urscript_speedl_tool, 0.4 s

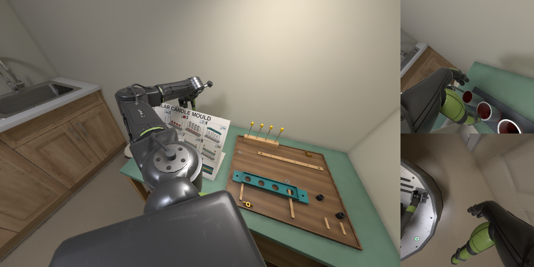R 197 988 -373, -74 67 1, 67 74 -8, 96, tips 15 -12 123, 21 106 124, 4 106 125, -13 107 122, -28 104 102. L -66 441 710, 2 100 5, 60 3 -80, 76, tips 15 -1 124, 23 -92 126, 6 -92 125, -10 -40 66, -21 -39 60. Base. Head 73 42. Camera 1426, 0 67 74, 100 0 0

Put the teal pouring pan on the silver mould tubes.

speedl(in_tool([0.000, 0.000, 0.000, 0.00, 0.00, 0.00]), a=5) # right
rq_move(0) # right
set_thumb([0.000, 0.000, 0.000]) # right
set_index([0.000, 0.000, 0.000]) # right
set_middle([0.000, 0.000, 0.000]) # right
set_ring([0.000, 0.000, 0.000]) # right
set_little([0.000, 0.000, 0.000]) # right
speedl(in_tool([0.113, 0.209, -0.108, -0.02, -0.01, 0.35]), a=5) # left
rq_move(52) # left
set_thumb([0.000, 0.000, 0.000]) # left
set_index([0.000, 0.000, 0.000]) # left
set_middle([0.000, 0.000, 0.000]) # left
set_ring([0.000, 0.000, 0.000]) # left
set_little([0.000, 0.000, 0.000]) # left
set_base([0.000, 0.000, 0.000])
set_head([0.00, 0.00])
